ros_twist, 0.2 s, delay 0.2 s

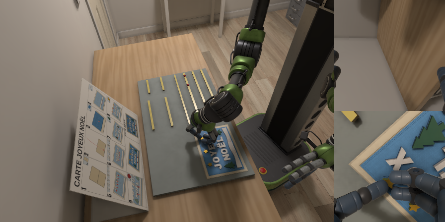R 576 66 21, 0 -1 -100, -60 80 -1, 1, tips 0 -10 130, 12 9 131, -12 9 131. L 492 371 144, 94 -5 -34, -34 2 -94, 126, tips 0 75 145, 12 -74 147, -12 -74 147. Base. Camera 869 469 776, -25 -61 -76, -88 47 -9

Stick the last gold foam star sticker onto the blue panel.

right_twist: {linear: {x: 0.000, y: 0.000, z: 0.000}, angular: {x: 0.00, y: 0.00, z: 0.00}}
right_gripper: {position: 0.008}
right_thumb: {thumb_x: 0.000, thumb_y: -0.016, thumb_z: 0.001}
right_index: {index_x: 0.000, index_y: 0.015, index_z: 0.001}
right_middle: {middle_x: 0.000, middle_y: 0.016, middle_z: 0.001}
left_twist: {linear: {x: 0.000, y: 0.000, z: 0.000}, angular: {x: 0.00, y: 0.00, z: 0.00}}
left_gripper: {position: 0.126}
left_thumb: {thumb_x: 0.000, thumb_y: 0.000, thumb_z: 0.000}
left_index: {index_x: 0.000, index_y: 0.000, index_z: 0.000}
left_middle: {middle_x: 0.000, middle_y: 0.000, middle_z: 0.000}
cmd_vel: {linear: {x: 0.000, y: 0.000}, angular: {z: 0.00}}
